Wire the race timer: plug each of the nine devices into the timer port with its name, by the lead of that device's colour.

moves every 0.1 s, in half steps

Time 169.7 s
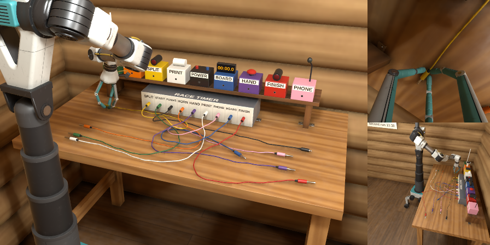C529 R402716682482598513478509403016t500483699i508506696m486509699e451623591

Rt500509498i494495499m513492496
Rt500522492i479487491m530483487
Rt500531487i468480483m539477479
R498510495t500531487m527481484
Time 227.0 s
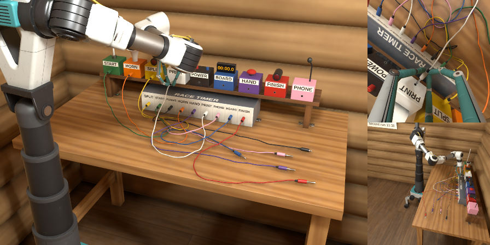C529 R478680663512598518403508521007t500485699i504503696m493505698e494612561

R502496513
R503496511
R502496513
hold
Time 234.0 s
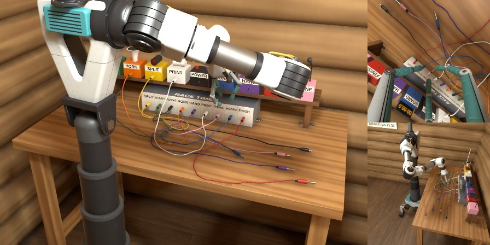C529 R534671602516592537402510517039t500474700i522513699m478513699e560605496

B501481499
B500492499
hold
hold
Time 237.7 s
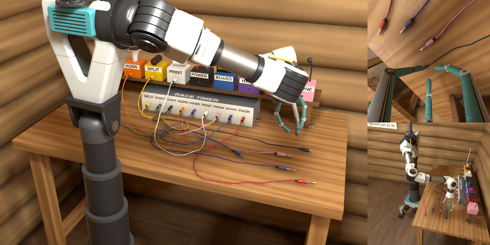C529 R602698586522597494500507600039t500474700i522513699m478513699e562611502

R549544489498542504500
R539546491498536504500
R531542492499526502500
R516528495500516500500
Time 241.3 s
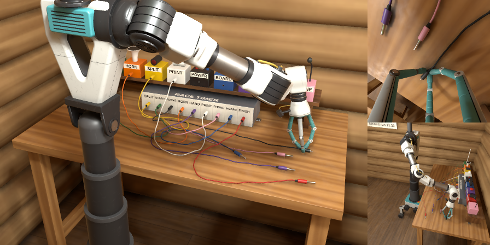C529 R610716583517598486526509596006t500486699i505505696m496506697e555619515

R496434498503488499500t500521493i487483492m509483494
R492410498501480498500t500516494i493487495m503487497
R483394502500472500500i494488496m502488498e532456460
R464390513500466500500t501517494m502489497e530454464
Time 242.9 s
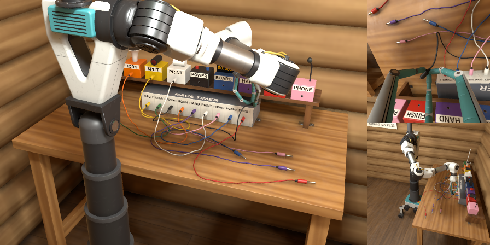C529 R558678610523597505446508584007t500484699i506503696m494505697e559611516

R388492563500460500500
R391494565500460500500
R390496567500462500500
R390498567502462501500
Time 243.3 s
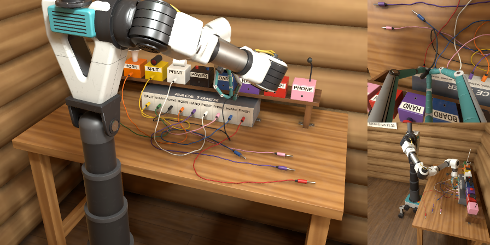C529 R539677622521597510428508569007t500484699i506503696m494505697e553614528

R390498567502460501500
R393496566503460499500
R393498566501460498500
R396498569501460498500t501520493i496489497m499490499e452494570
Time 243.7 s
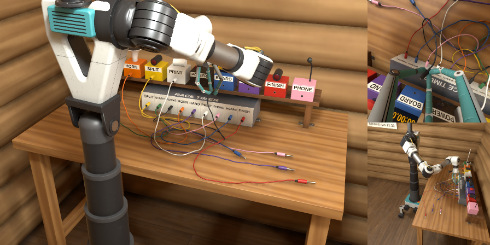C529 R520677634518597516413508549007t500484699i506503696m494505697e545615541

R402500575500462500500e449488571
R421502578502466501500
R447506579502470501500
R474508570503478499500
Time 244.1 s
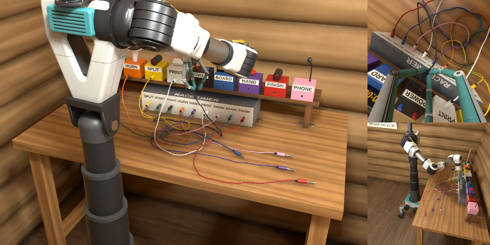C529 R505678649514597519405508529008t500485699i506504696m493505698e536613553

R494508558503486499500
R503506538
R504502518
R502498505500498500500
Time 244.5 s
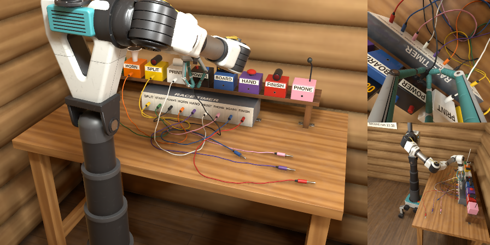C529 R505680657513597520403508523008t500484699i506504696m493505698e532612558

hold
hold
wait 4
R499498497
hold
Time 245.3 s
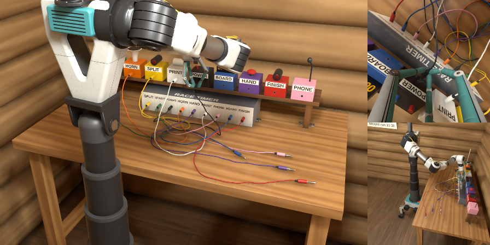C529 R506680657513597520403508523008t500484699i506504696m493505698e532612558

hold
hold
R496498500501502498500
R493500501512504495500
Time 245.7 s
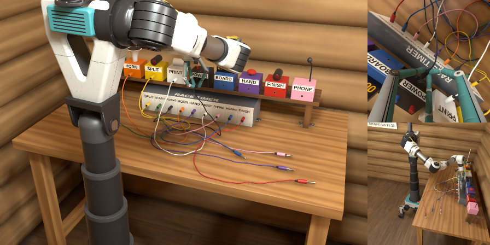C529 R506680657514597521403509523008t500484699i506504696m493505698e532612558

R490502502523508492500
R493502501520506492500
R496500503
R500496509
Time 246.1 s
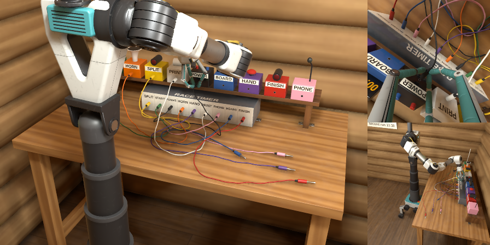C529 R505680658518594530404510527008t500484699i506504696m493505698e533615555

R500498509
R499496506
hold
hold
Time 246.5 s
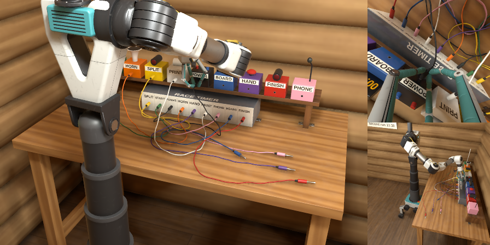C529 R506680659518594530404510527008t500484699i506504696m493505698e533614555

hold
R498498504t501525490i492486494m503487496
R500498509t501534485i481479488m515480490
R501496512t501536484i479478486m517479489
R501496512t501536483
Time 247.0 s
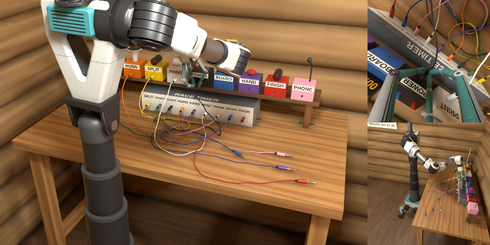C529 R506680660518594529404510527006t500485699i505504696m495505697e532614556

R501494516t501540480i474474482m520476486
R501494519t501542479i470472478m523473483
R504494522t501542479i465469474m527471480
R505492525t500541480i461476474m540474472
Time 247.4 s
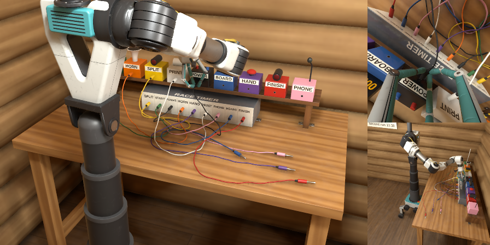C529 R506681660518594528404510528006t500486698i506504696m497505696e531614557

R507490529
R507488531
R505486530
hold
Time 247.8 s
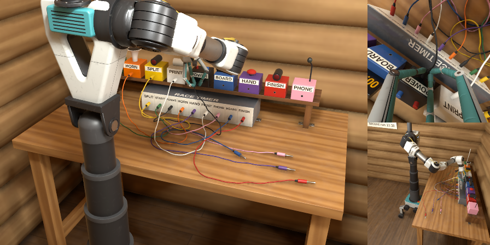C529 R507680662518594528404510528006t500486698i507504696m500506696e530613558

hold
hold
R497494514
R496494507507496499500
R495496497511492497500
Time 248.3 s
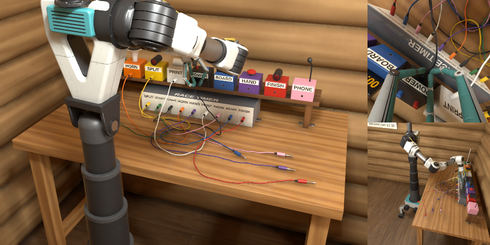C529 R507680662518594530404510527006t500486698i507504696m500506696e530613558

R492498489516488495500
R490500484520486492500t500531486i469481482m528479481
R490498484t500511497i489493496m511493495
R489498487508494497500t500499500i501500501m501500500
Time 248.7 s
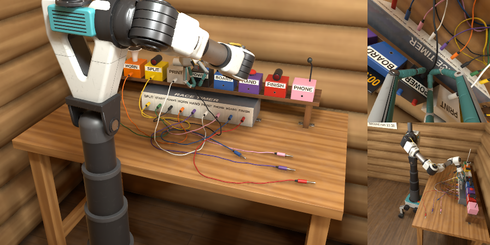C529 R507680662519590539403511522007t500485699i505505696m497507697e535616552

Rt500499500i503500501m501501500
Rt500499499i503501500m501501499
R496498495t500500499i503501500m500501499
Rt500496499i505503500m494503500
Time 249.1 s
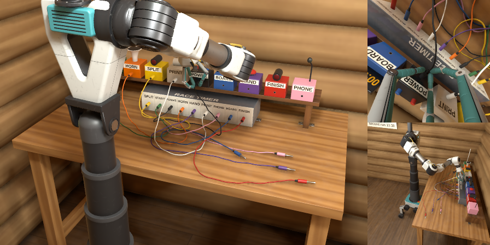C529 R506680661519590540403511522013t500482698i510506697m497508696e536617551

Rt500493501i507504502m487504502
Ri507504502m487503502
Rt500499501i506503502m490502502
hold
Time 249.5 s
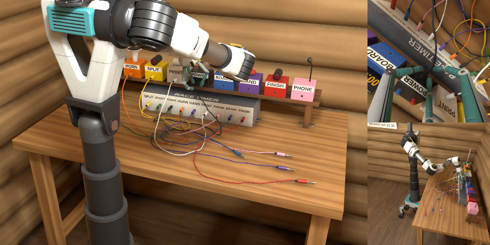C529 R506680661519590540403511522031t500476699i518511699m482512699e536617551

Rm497500501
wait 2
R493486487t500497500i504502500m496502500
R490474477500502500500
R487462459500510500500t500497500
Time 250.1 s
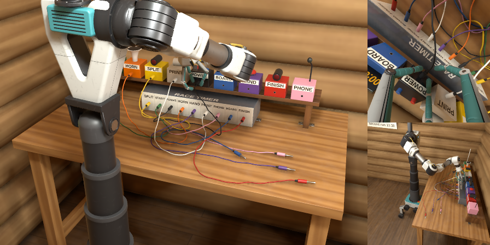C529 R506679659519590540403511522038t500475699i522512699m478513699e537616550

R488460446501522503500
R493466435500534504500
R499474434499540506500e512508481
R506484433497544505500
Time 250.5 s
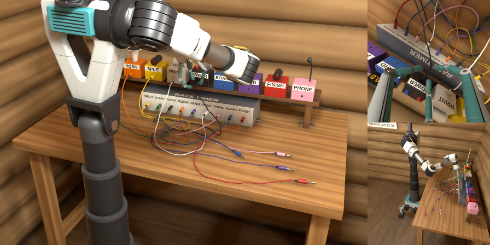C529 R505673649523590537408508538040t500473699i523513699m477513699e539618547

R510490433497544505500
R515496433497544505500
R517502432499544506500
R523508435499544506500
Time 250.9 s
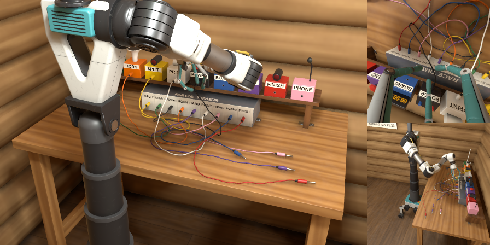C529 R508672636528591529421505561040t500473699i523513699m477513699e540621542

R525512439497544505500
R530514443497544505500
R534518448497544505500
R541524452498544504500
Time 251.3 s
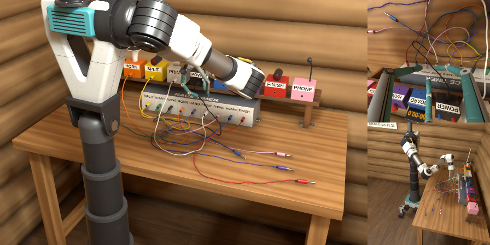C529 R514675625531593520440503580040t500473699i523513699m477513699e541625537

R544528455498544504500
R546532461499544506500
R549532467499544506500
R552536471499544506500
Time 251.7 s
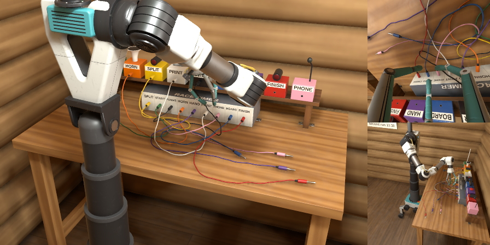C529 R522681617532594510464502593040t500473699i523513699m477513699e541629531

R551536475498544504500
R551538477500544504500
R551536477499544506500
R551538475499544506500e504506480
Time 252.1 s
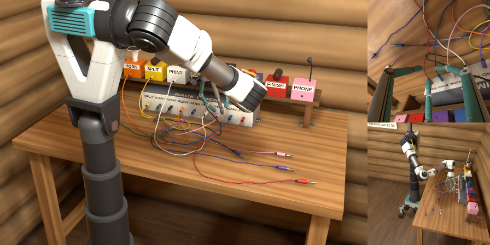C529 R532688613530595501491502600040t500473699i523513699m477513699e541631527

R551536475499544506500
R550538470498544504500
R547538466500544504500
R540536458500544504500
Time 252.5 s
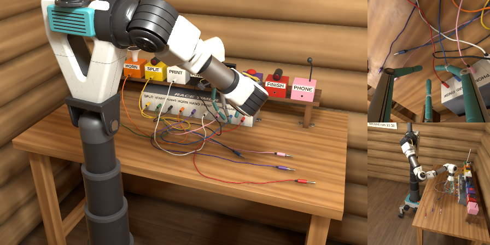C529 R541695607526596492518503598040t500473699i523513699m477513699e541633523

R534534452499544506500
R526532446499544506500
R517530441499544506500
R510528438500544504500
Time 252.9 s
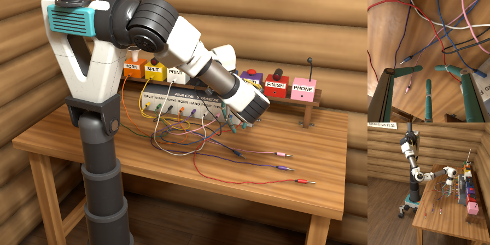C529 R546701598519597486543505590040t500473699i523513699m477513699e541636517

R503524434498542504500
R497520433497542505500e508508450
R492518433497542505500e521492448
R492516437500536504500e523488447
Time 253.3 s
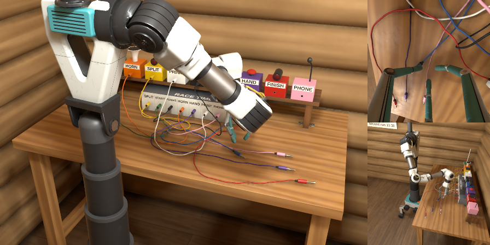C529 R546706586511598481565507575040t500473699i523513699m477513699e542637508

R490512445500526504500
R492508464499514502500
hold
R496498495500502500500
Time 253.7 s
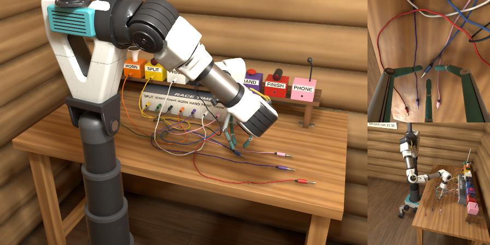C529 R545708578507598480574508567040t500473699i523513699m477513699e544637502

hold
hold
R496508498500498500500t500502500i498499500m502499500
R496518498500494500500t500505500i496498500m504498500
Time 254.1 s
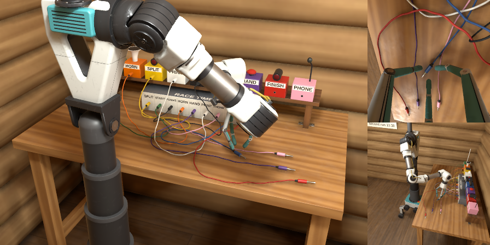C529 R545708578507598480574508567040t500474699i522513699m477513699e544637501

R495528497500492500500
R495530497501490498500t500505500i497498500m504498500
R494530499t500503499i496498499m504497499
R496528500t500513496i483491495m517490494
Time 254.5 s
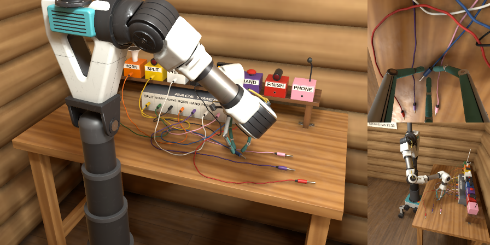C529 R544714578509598480570508571028t500480699i518510699m482510699e543638501

R496522500500498500500t500501500i499499500m502499500
R496516498t500510498i489494497m511494497
R497512496t500495502i508504503m492504503
Rt500495502i511505505m492504503
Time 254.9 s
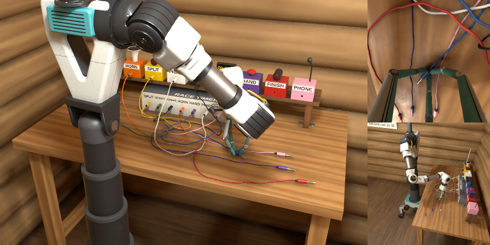C529 R544716579509598481569508571012t500485698i508506696m490507697e542638501

Rt500508498i495496500m509494497
Rt500522492i480488492m529483487
Rt500532486i468481483m539477478
Ri471480483m527481484
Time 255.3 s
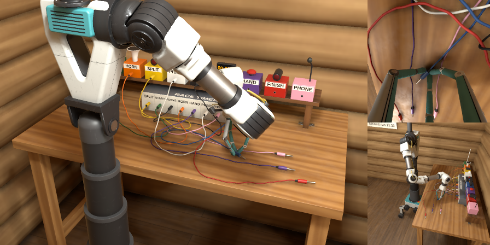C529 R544716578508598481569508572007t500486697i505506695m496506696e542639501

Ri471479483m525479485
Rt500529488
Ri472478483
hold
Rm524478486
hold
R500498496t500526490i476479486m519479489
R500482496t500524491i479480488m516481491
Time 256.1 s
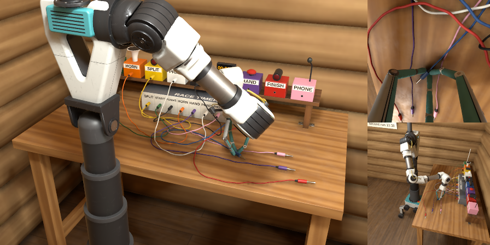C529 R544716578508598480569508572006t500486698i505505695m495505696e542638501

R498462495501492498500t500523492i481481489m515482492
R496440498501478498500t500520494i488484493m511485494
R494430499501464498500t500515495i494488496m505489497
R494430499498458499500i495488496m504490497
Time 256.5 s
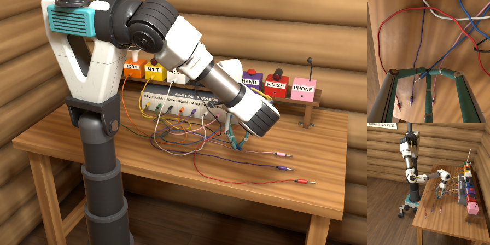C529 R544707578512598482558507581007t500484699i504504696m493504697e545636500

R492432503498454499500t500517494i495488496
R492432507500454500500t500518494m503491498e541452504
R490434511500454500500e544444507
R490436515500454500500i496488496m502491498e541446512
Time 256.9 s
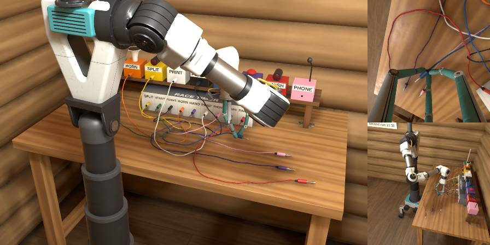C529 R543695580517598486534507594008t500484699i505504696m493504698e551629500

R484440521500454500500e535446519
R481444528500454500500m502491498e528454524
R478448534500454500500e519464528
R477456540498454499500
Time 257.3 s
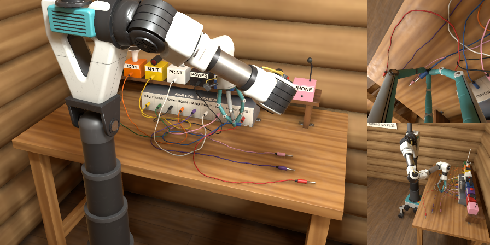C529 R541686585520598492506507600008t500484699i505504696m493504698e556621505

R474462545500454500500
R474466550500454500500
R473472551500456500500
R475476552500454500500
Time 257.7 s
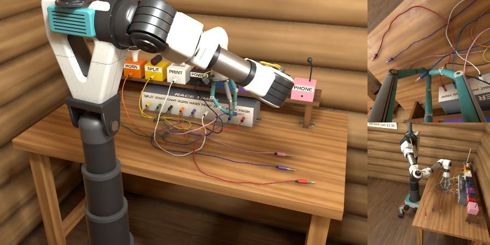C529 R537681594522597497478508597008t500484699i505504696m493504698e556619512

R476480555501454498500
R477482556501454498500
R477486556501454498500
R478488559500454500500t501519493m501491498
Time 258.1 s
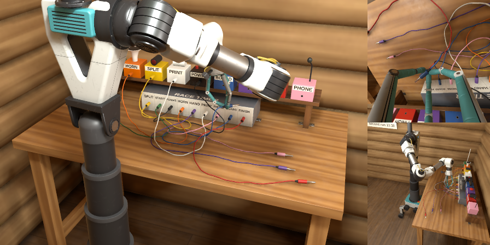C529 R533678605523597504451508587008t500484699i505504696m493504698e555617519

R478492559500454500500
R480492560503454499500
R480496560503454499500t501518494i497488497
R483496559503454499500
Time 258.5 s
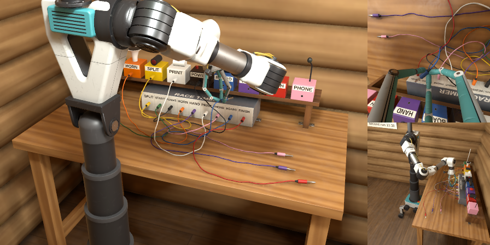C529 R530677616521597510429508570008t500484698i505504696m493504698e553616525

R483498559500454500500
R486498561500454500500
R489500560501454498500
R492500562501454498500
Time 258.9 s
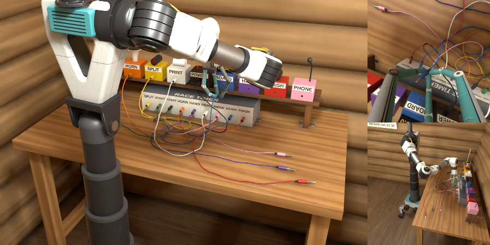C529 R528678628517597516412508547008t500484698i505504696m493504698e552614532

R495502561501454498500
R501504564501454498500
R508506558503462499500
R509506552502474501500
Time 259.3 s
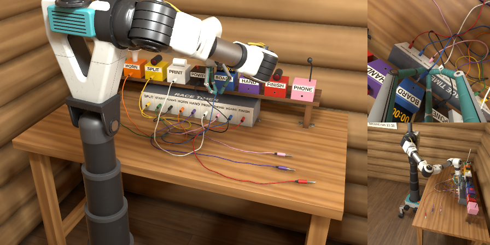C529 R529679639513597520403508523008t500484698i505504696m493504698e550611537

R510506537
R503502520
hold
R498496499501500498500
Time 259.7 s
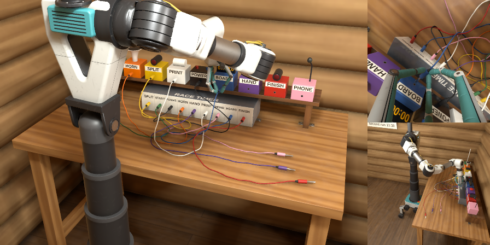C529 R530680643512597520402508520008t500484698i505504696m493504698e548611540

hold
hold
R499498502500496500500
R500498504497486501500t501518493i496488496
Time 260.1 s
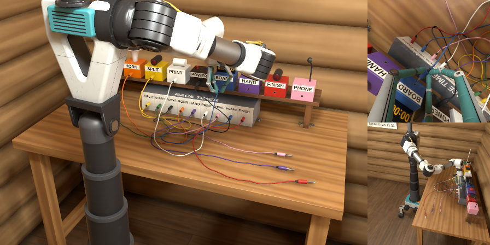C529 R530680643512597521402508518008t500484698i505504696m493504698e548611540

R503498508497484501500
R502496510
R500496509
R500496509
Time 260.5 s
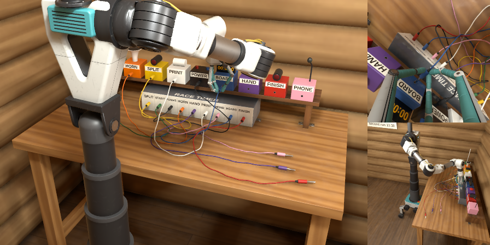C529 R531680645510597520401508512008t500484698i505505696m493504698e548610541

R502498510
R503498511
R502498510
hold
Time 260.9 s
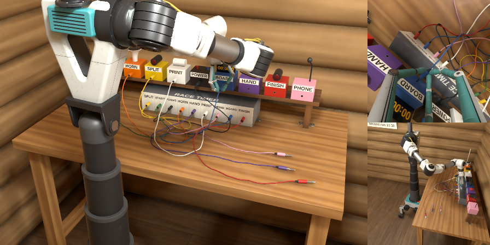C529 R531680646510597520401508512008t500484698i505504696m493504698e547609543

hold
R497496501
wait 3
R500498504t501522492i492485494m504489497
R502498510t501530487i481478487m516482491
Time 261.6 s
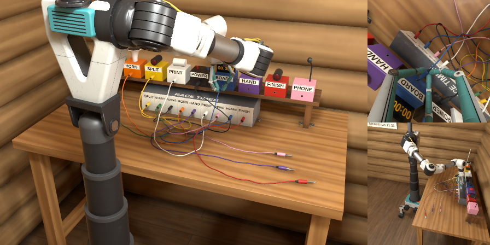C529 R532680647510597520401508512008t500485698i505504696m493504698e547609543

R501498514t501533485i478477485m518480489
R502496517t501535484i476475483m520479488
R503494520t501538481i471473479m524476484
R503494524503498499500t501542479i467470475m528473481
